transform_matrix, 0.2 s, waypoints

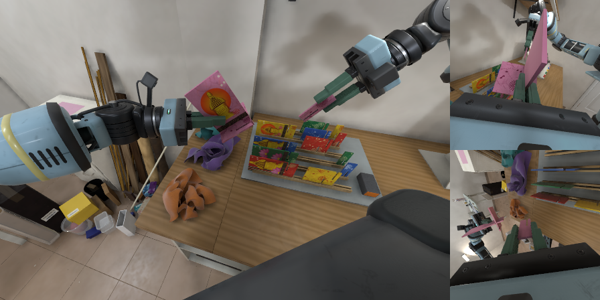R 433 -360 302, 21 62 -75, -25 -71 -66, 25. L 484 -122 280, -20 -98 -5, -98 20 0, 3. Base. Camera 190 -27 508, 64 -23 -73, -34 -94 0
right matrix: 0.943 -0.254 0.213 0.433 -0.332 -0.710 0.621 -0.360 -0.007 -0.657 -0.754 0.302; gripper: 0.025
left matrix: -0.011 -0.979 -0.203 0.484 -0.052 0.204 -0.978 -0.122 0.999 0.000 -0.053 0.280; gripper: 0.003
base: 0.000 0.000 0.000

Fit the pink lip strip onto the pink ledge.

right matrix: 0.959 -0.178 0.219 0.431 -0.282 -0.625 0.728 -0.317 0.008 -0.760 -0.650 0.325; gripper: 0.000
left matrix: -0.011 -0.979 -0.203 0.484 -0.051 0.203 -0.978 -0.122 0.999 0.000 -0.053 0.280; gripper: 0.000
